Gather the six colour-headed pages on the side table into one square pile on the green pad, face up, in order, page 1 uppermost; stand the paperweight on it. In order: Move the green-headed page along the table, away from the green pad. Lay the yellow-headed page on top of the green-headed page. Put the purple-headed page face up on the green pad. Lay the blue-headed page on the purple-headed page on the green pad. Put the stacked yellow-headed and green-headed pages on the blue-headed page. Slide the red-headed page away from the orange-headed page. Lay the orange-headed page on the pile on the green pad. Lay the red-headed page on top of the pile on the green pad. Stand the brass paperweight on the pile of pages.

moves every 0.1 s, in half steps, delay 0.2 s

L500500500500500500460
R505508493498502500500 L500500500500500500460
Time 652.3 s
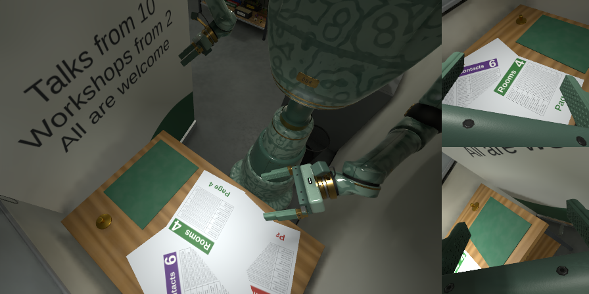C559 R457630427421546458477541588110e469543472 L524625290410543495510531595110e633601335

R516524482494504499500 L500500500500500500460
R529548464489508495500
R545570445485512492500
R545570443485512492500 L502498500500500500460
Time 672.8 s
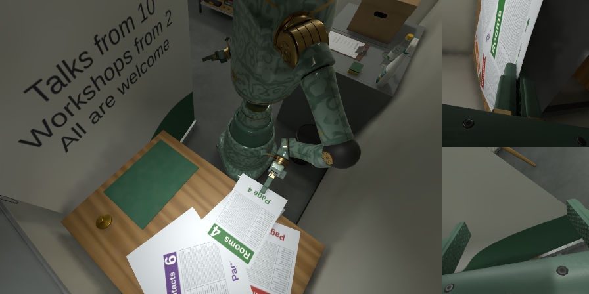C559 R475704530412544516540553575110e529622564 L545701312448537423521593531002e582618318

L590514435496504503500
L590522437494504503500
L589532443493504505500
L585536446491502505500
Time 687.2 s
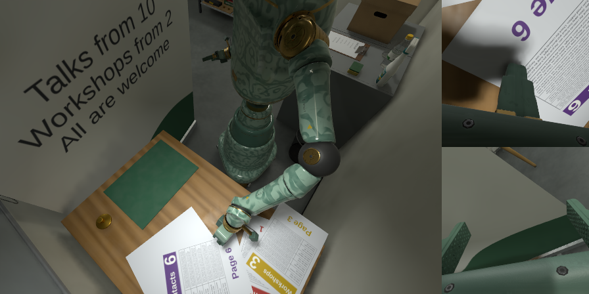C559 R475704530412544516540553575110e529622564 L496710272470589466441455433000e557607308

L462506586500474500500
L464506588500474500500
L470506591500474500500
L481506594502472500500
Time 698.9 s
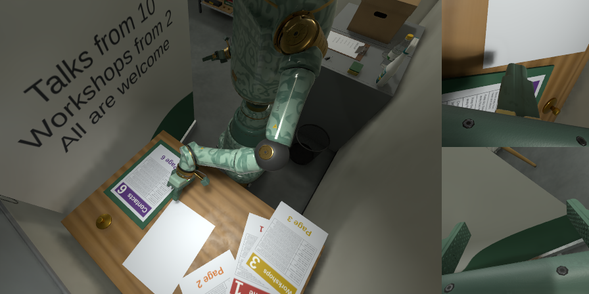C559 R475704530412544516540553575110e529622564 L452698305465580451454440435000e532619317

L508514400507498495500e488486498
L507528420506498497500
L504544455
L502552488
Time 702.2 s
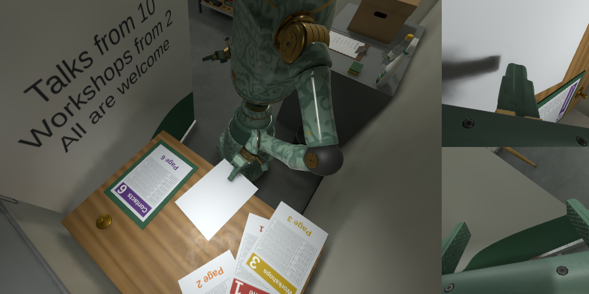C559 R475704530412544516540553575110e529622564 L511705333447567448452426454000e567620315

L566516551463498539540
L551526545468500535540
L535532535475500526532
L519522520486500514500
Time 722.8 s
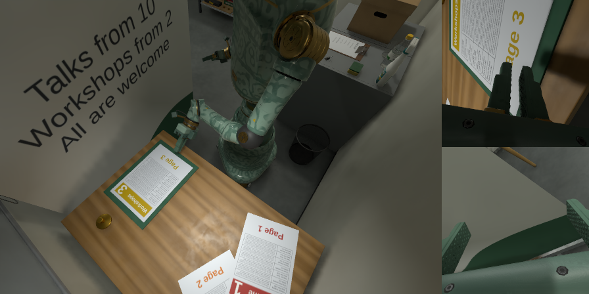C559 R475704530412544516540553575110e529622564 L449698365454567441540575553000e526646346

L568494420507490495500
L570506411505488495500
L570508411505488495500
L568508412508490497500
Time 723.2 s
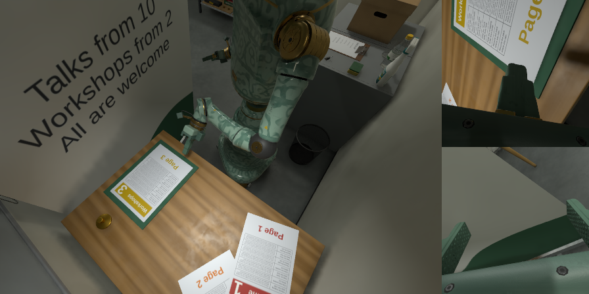C559 R475704530412544516540553575110e529622564 L462693352460572443539570560000e538641333

L568506412508490497500
L570506411507490495500
L571508413507490495500
L571508413508490497500
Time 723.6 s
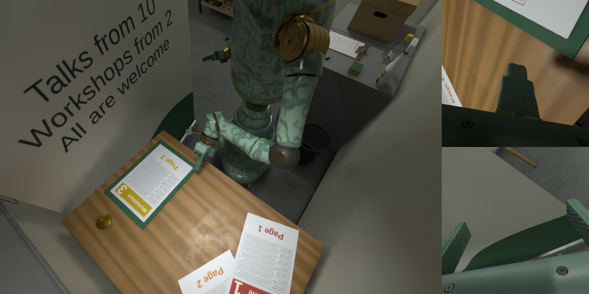C559 R475704530412544516540553575110e529622564 L476695334466575444536566566000e551630320

L569506414508490497500
L569506414507490495500
L569506414507490495500
L571508415507490495500
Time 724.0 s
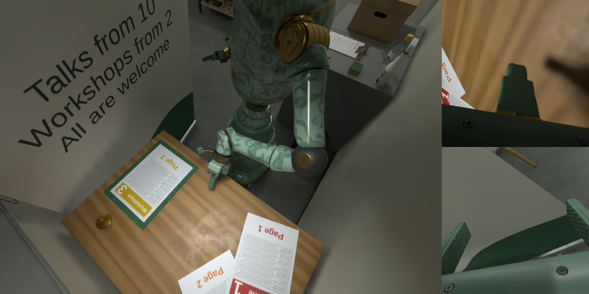C559 R475704530412544516540553575110e529622564 L489696318471579446534561571000e559619313

L571506415508490497500
L571506415508490497500
L571506413508490497500
L571506413507490495500
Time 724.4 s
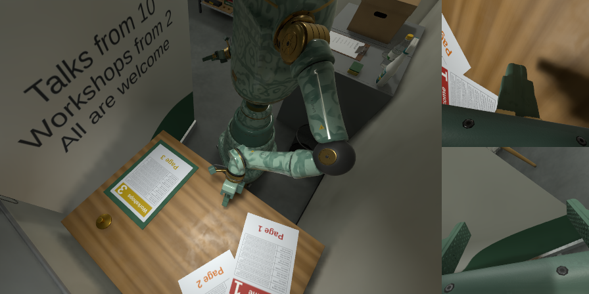C559 R475704530412544516540553575110e529622564 L505698298478583449529556578000e568602308

L569506416507490495500
L569506416508490497500
L571508415508490497500
L569510416507490495500
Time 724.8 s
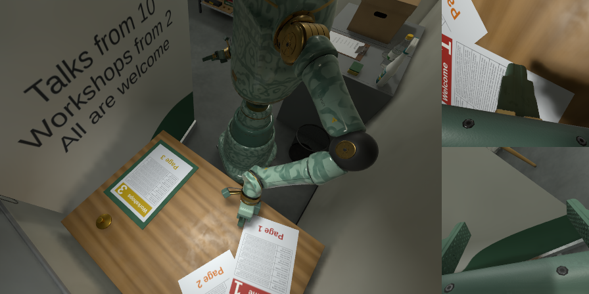C559 R475704530412544516540553575110e529622564 L518699282483586451526551582000e571595307

L562516425507490495500
L541534450
L521550479502496500500
L508548497
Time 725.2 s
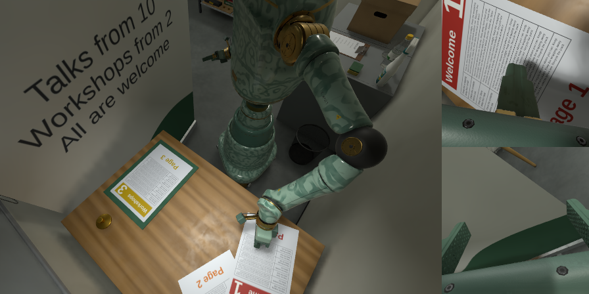C559 R475704530412544516540553575110e529622564 L533702263490589455520546586000e572593307

L500534500
L498516502
L498506502
hold
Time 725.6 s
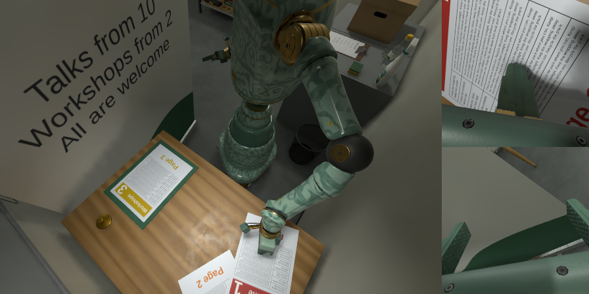C559 R475704530412544516540553575110e529622564 L534711262490589456519545587000e571600308

hold
L514506526502508500500
L530506552502516500500
L542506573502520500500
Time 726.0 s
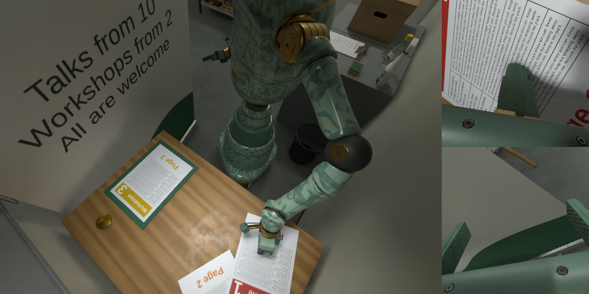C559 R475704530412544516540553575110e529622564 L535710263489589455521546586000e571599308

L547506576500520500500
L544506573502518500500
L535506562502516500500
L522506539502510500500
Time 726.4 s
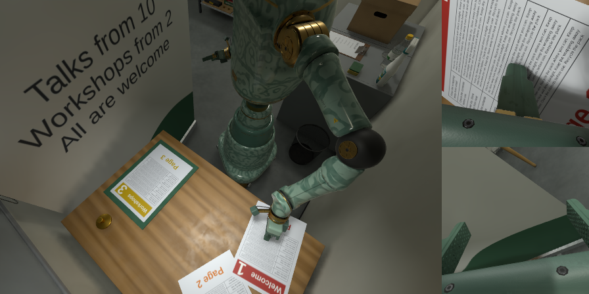C559 R475704530412544516540553575110e529622564 L544711277483589457532546582000e575593308

hold
hold
hold
L498480500502498500500
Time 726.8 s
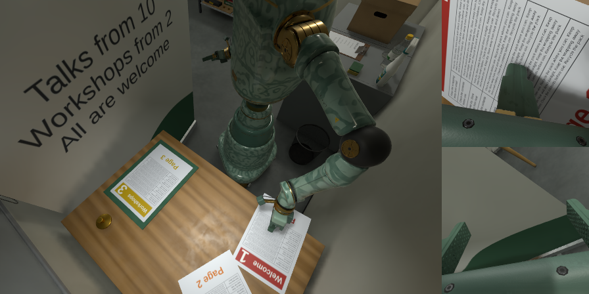C559 R475704530412544516540553575110e529622564 L546711281481589458536546581000e575592308

L491458493500496500500
L467456466494486501500
L444474443488474502500
L430486429486468502500
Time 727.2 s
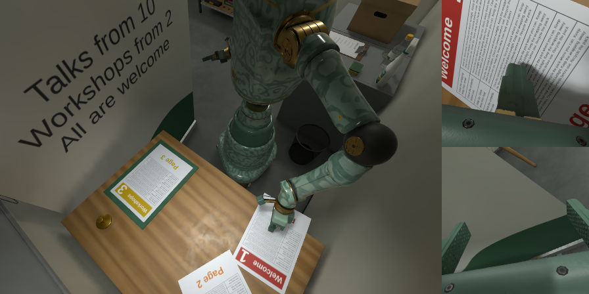C559 R475704530412544516540553575110e529622564 L544704279483588456532547582000e575587307

L429490423486466500500
L429492423484466500500
L427492423484466502500
L427492423484466502500
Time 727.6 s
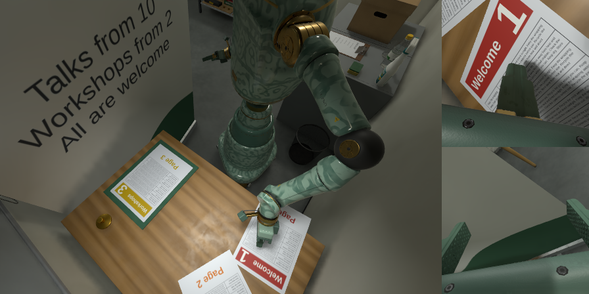C559 R475704529412544516540553575110e529622564 L529702263494583445513556582000e572598308

L429492425484464502500
L431498427484466502500
L436504434484468502500
L458526459488480500500
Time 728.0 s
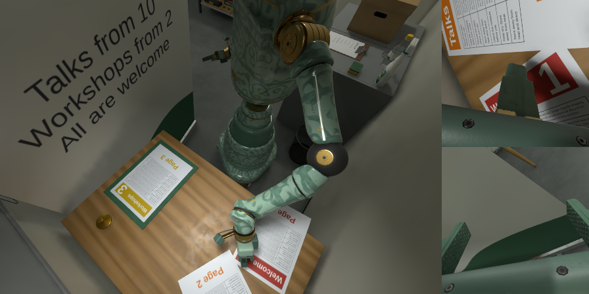C559 R475704529412544516540553575110e529622564 L514701248508577437492564577000e559614311

L479544483
L495546495496498501500
L500532498
L502516500
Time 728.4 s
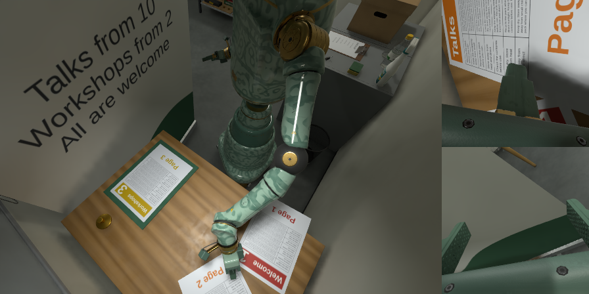C559 R475704530412544516540553575110e529622564 L508709242514574435485567573000e544625317

hold
hold
L480506519500520500500
L457506538500538500500
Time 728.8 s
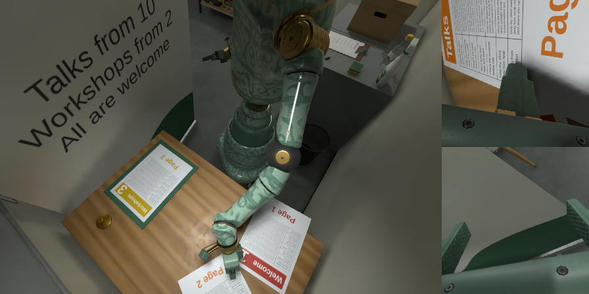C559 R475704530412544516540553575110e529622564 L508710242514574434484568572000e543626319

L443506554502550500500
L442506559502554500500
L446506564502556500500
L456506573502554500500
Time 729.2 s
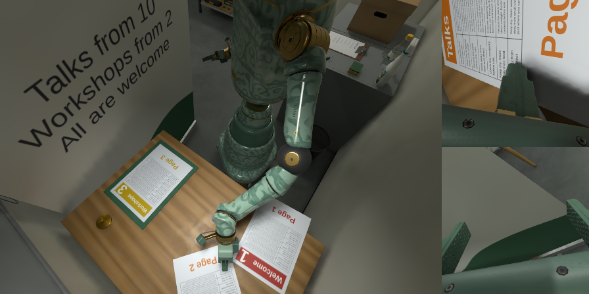C559 R475704530412544516540553575110e529622564 L500710249497573432504568573000e549625316

L475506582502552500500
L494506590502550500500
L517506591502542500500
L533506588504534499500
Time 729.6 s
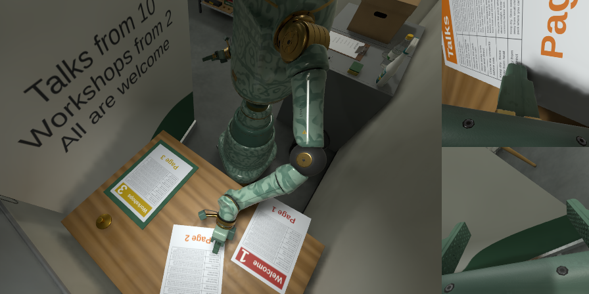C559 R475704530412544516540553575110e529622564 L493710266470573439533568565000e559619313

L542506585504530499500
L546506582502528500500
L546506582502528500500
L546506584502528500500
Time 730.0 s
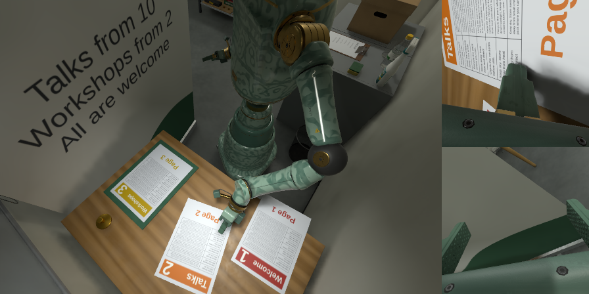C559 R475704530412544516540553575110e529622564 L499710281458573446545568558000e566614312

L546506584502528500500
L548506584504528499500
L548506586504528497500
L548506584502528498500
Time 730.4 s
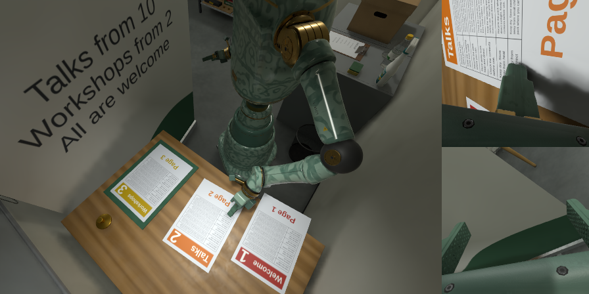C559 R475704530412544516540553575110e529622564 L508710297449573455555569548000e573609311

L543506575502524500500
L537502563502520500500
L522482543
L508460529498502502500
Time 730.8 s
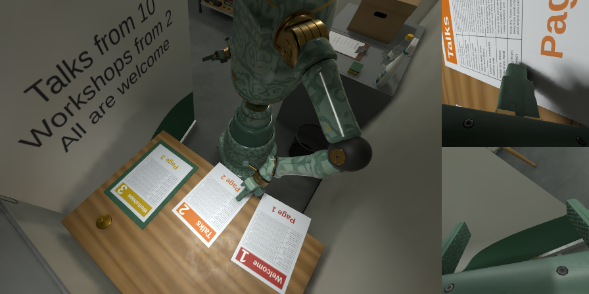C559 R475704530412544516540553575110e529622564 L517710314441573465563568537000e577606311

L502464544490490514500
L502482572481480525500
L505496592478472533500
L507502594475470536500
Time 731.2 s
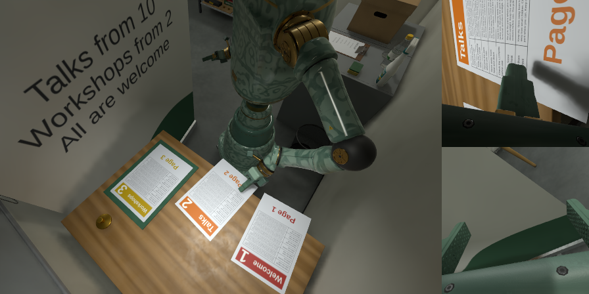C559 R475704530412544516540553575110e529622564 L518704324437565457555576535000e579610314

L510512589473474536500
L516520583472478534540
L521528564474488530540
L522532541479496523529
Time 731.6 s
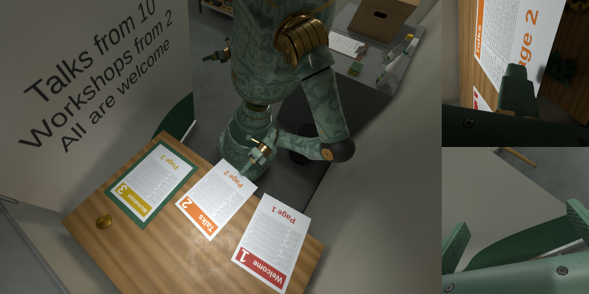C559 R475704530412544516540553575110e529622564 L520707342434539435528592527015e587635335

L515522520489500512500
hold
L500502500500500500500
hold
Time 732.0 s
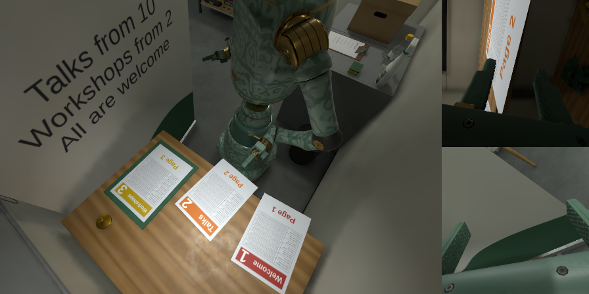C559 R475704530412544516540553575110e529622564 L523711347432525431518597518044e588643346

hold
L485498478500498500500
L468498456500496500500e478496473
L460498447
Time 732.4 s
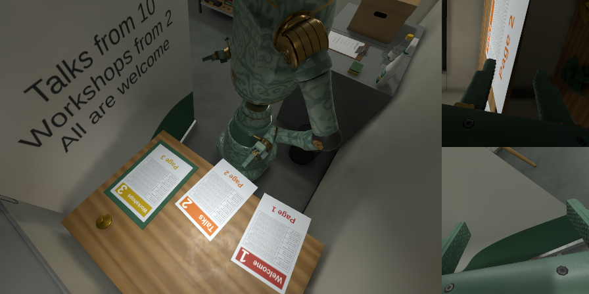C559 R475704530412544516540553575110e529622564 L522711346433525431518597518044e587643345

L465498454500498500500
L480498472500498500500
hold
hold
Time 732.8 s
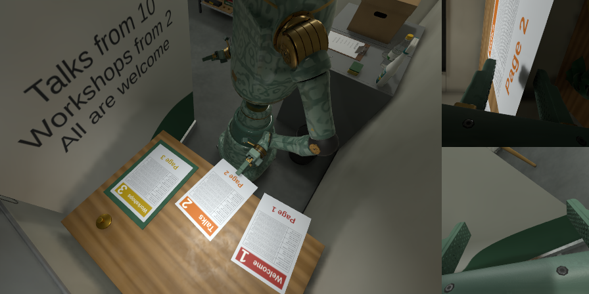C559 R475704530412544516540553575110e529622564 L515711337434525429517597518044e583642340

L500500500500500500460
L500500500500500500460
L500498500500500500473
hold
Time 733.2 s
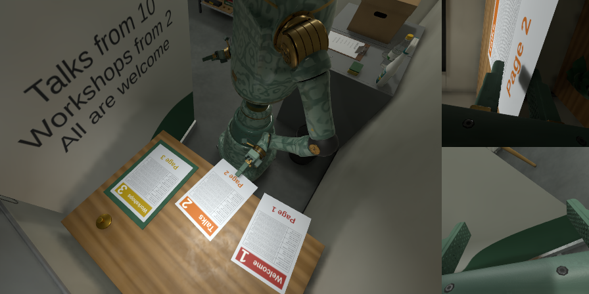C559 R475704530412544516540553575110e529622564 L515711337434525429517597518002e583642340

hold
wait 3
L495470495
L488438488
L483412482
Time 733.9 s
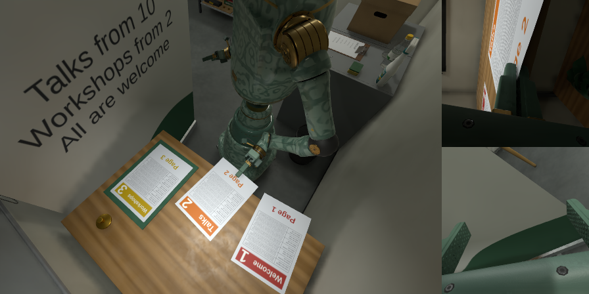C559 R475704530412544516540553575110e529622564 L515710337434525429517597518002e583641339

L481398478500500500500
L478390475
L474392471
L467396464
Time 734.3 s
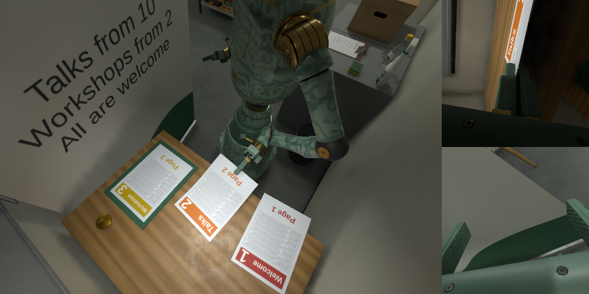C559 R475704530412544516540553575110e529622564 L513695334434526429518596519002e585633331

L462400459
L455406452
L448414447500498500500
L440422444500496500500
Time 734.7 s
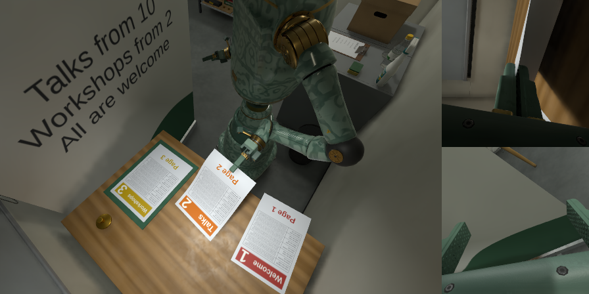C559 R475704530412544516540553575110e529622564 L506673327434527430518596520002e584620320

L434428445500492500500
L427434452500482500500e465512493
L420438461500474500500e455558512
L413444472500470500500
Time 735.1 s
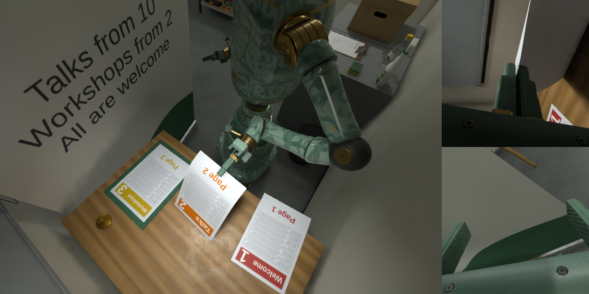C559 R475704530412544516540553575110e529622564 L494657315436527428518596520002e578609313

L408452480500470500500
L404466491500472500500
L398476504500474500500
L395486515502478500500
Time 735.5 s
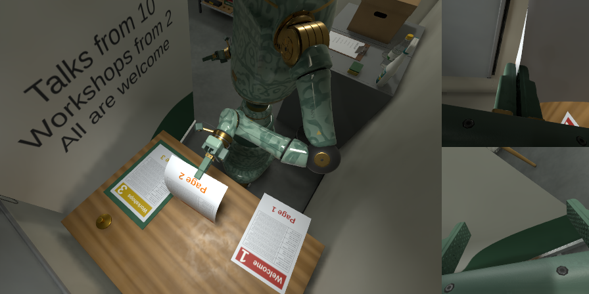C559 R475704530412544516540553575110e529622564 L474644308454527415513596524002e559631321

L392492521502484500500
L390496523
L388498524502504500500
L386500522502516500500
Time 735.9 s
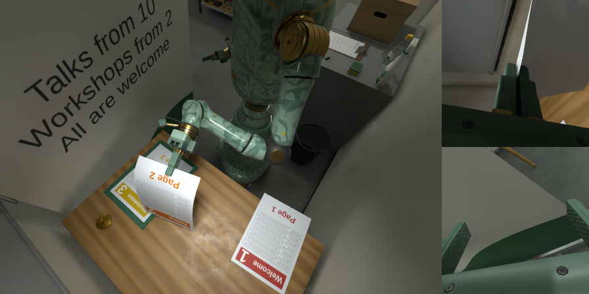C559 R475704530412544516540553575110e529622564 L452641311467528410510596527002e533640334

L382502523502526500500
L382504524502534500500
L388510526504538499500
L428540532506530497500
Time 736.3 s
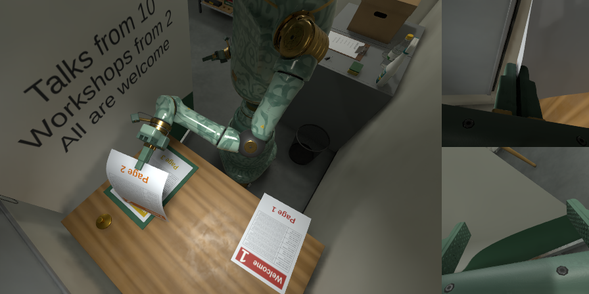C559 R475704530412544516540553575110e529622564 L431641315460529413513596526002e520636336

L474570542508520497500
L520576560509510495500
L547564574509504495500
L557564577509500493500
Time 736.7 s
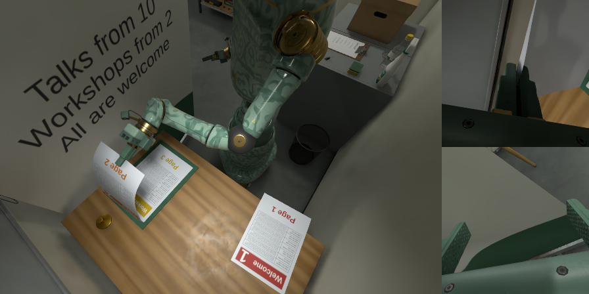C559 R475704530412544516540553575110e529622564 L416650322443534425520594527002e515633337

L557572573509500493500
L552582566511500490500
L546590556511500490500
L539596549514498488500
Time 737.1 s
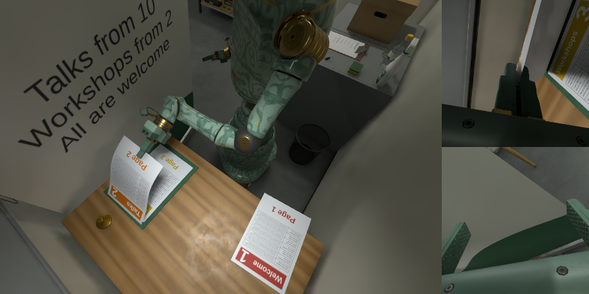C559 R475704530412544516540553575110e529622564 L426662336444541428524591533002e520640341

L532598542516500488500
L527594537516500488500
L526588531515500490500
L525578531513500490500
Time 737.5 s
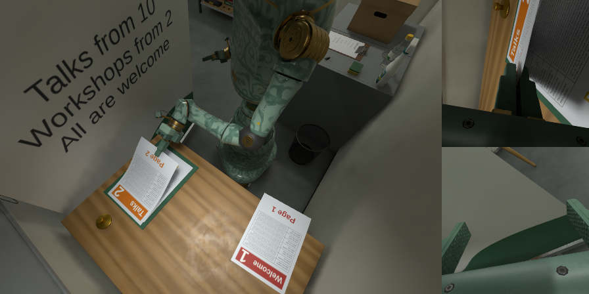C559 R475704530412544516540553575110e529622564 L435684348448553433532585542002e525647349

L523570531511500492500
L520560526509500493500
L517550520507502495500
L510530511
